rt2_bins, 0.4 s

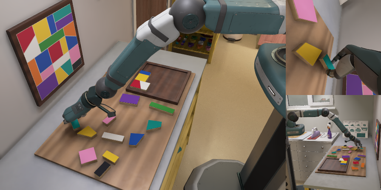R 799 1 55, 35 -45 -82, 79 62 0, 14, tips 15 25 124, 15 64 125, 7 45 64. Base. Camera 492 621 746, 3 -75 -66, -100 -5 0

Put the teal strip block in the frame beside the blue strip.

0 88 69 144 133 131 102 255 128 128 128 128 128 128 128 128 128 128 128 128
